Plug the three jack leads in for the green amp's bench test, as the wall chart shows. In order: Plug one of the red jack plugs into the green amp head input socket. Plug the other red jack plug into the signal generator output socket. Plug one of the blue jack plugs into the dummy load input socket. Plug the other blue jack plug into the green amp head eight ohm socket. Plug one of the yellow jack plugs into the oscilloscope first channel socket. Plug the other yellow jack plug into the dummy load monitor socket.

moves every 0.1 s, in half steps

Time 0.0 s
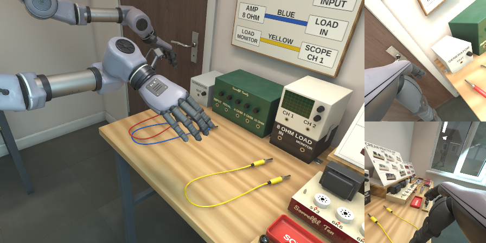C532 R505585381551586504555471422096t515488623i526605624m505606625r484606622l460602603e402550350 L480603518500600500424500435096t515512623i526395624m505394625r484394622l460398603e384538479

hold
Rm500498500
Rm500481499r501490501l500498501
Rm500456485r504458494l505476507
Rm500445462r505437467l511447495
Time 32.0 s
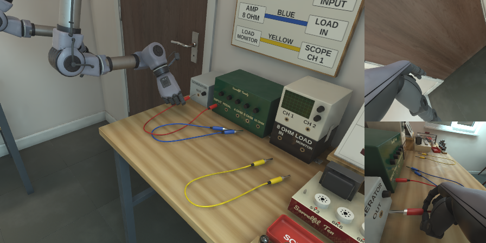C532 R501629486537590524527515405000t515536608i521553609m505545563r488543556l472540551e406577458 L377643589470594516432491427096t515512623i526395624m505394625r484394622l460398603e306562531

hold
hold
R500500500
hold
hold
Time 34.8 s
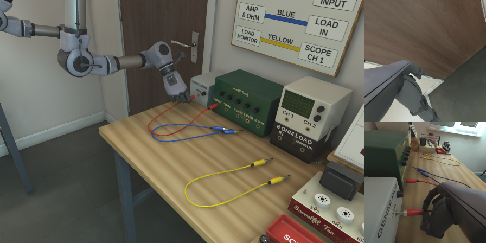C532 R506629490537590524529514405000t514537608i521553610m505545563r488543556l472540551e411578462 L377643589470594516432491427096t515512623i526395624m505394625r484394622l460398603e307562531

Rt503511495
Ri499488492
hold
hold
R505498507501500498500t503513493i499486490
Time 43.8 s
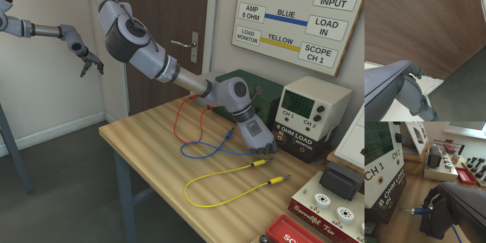C532 R566629414531590531547514413002t514534608i522556609m505545563r488543556l472540551e463549421 L377643589470594516432491427096t515512623i526395624m505394625r484394622l460398603e306562531

R516502503
R506502502500500500500
hold
hold
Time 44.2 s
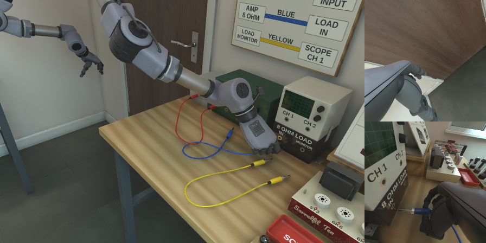C532 R568629414530590532548514413002t514534608i522556609m505545563r488543556l472540551e465550423 L377643589470594516432491427096t515512623i526395624m505394625r484394622l460398603e306562531

R506500505500510500500
R512498511500520500500
R517498514500516500500
R514500512
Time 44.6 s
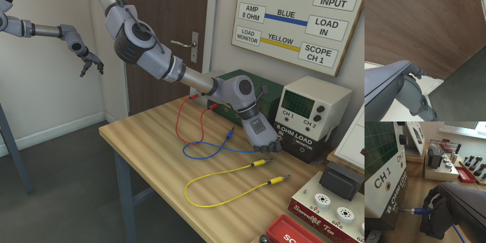C532 R570629416533590529539514409002t514534608i522556609m505545563r488543556l472540551e467552427 L377643589470594516432491427096t515512623i526395624m505394625r484394622l460398603e307562531

R512502511501500498500
R512500511501500496500
R511498509502500494500
R509498508505500494500
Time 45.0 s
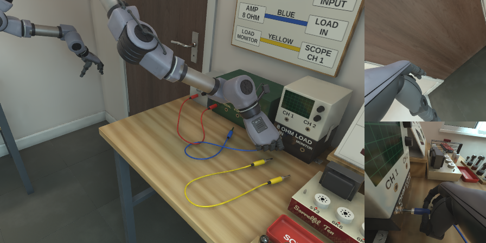C532 R572629418536589530540515409002t514534608i522556609m505545563r488543556l472540551e468553430 L377643589470594516432491427096t515512623i526395624m505394625r484394622l460398603e307562531

R505500504
hold
R503498503
hold
hold
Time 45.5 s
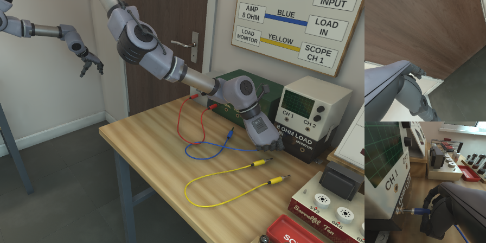C532 R573629419536588531540515410001t514534608i522556609m505545563r488543556l472540551e468553430 L377643589470594516432491427096t515512623i526395624m505394625r484394622l460398603e307562531

hold
R508498507504500495500t505519490i499483489m500500501r500500501
R512498513507502492500t506527483i498476481
R517498517508502491500t507527482i498475479
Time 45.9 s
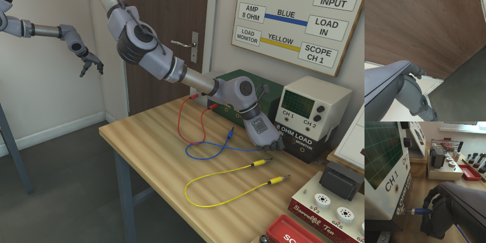C532 R573629419539586533539516410001t513535608i522556609m505545563r488543556l472540551e468554430 L377643589470594516432491427096t515512623i526395624m505394625r484394622l460398603e307562531

R520496520508500491500t508528482i498474479
R518496519505500494500t508527482m500500499
R518494521505502494500r500500499
R523490525504502493500
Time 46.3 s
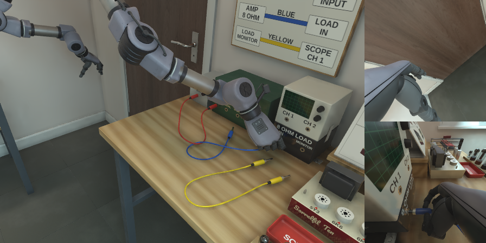C532 R575629421543583535538518409000t511537607i522557610m505545563r488543556l472540551e469554432 L377643588470594516432491427096t515512623i526395624m505394625r484394622l460398603e306562531

R526490528504500493500
R528490532505500494500
R526490528504500495500t510526483i498472477
R524492524
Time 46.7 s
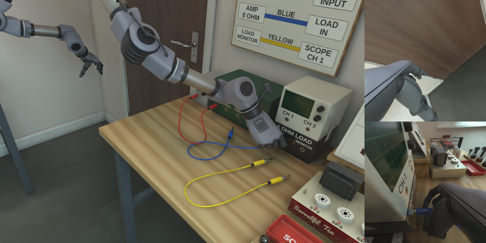C532 R577628423545582535537519409000t510538607i522557610m505545562r488543556l472540551e470555435 L376643588470594516432491427096t515512623i526395624m505394625r484394622l460398603e307562531

R524492524500496500500
R523492523
hold
hold
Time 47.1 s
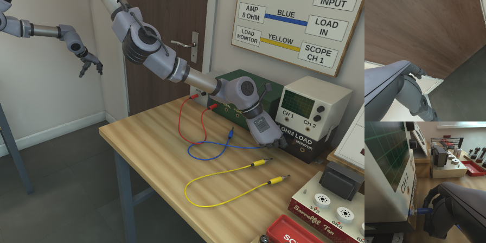C532 R578629423544583535537519409000t509538606i522557610m505545562r488543556l472540551e471555436 L376643588470594516432491427096t515512623i526395624m505394625r484394622l460398603e306562531

R512494513
R505496507
R500498503
R497500500
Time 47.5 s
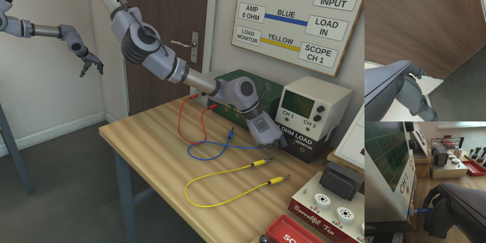C532 R578628423545582536538519409000t509538606i522557610m505545562r488543556l472540551e470555434 L377643589470594516432491427096t515512623i526395624m505394625r484394622l460398603e307562531

R497500500
R497500500
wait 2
R500500500t510523485i498474479m500500501r500500501
R502500501t508511494i499486489m500499505r500498504l500499503
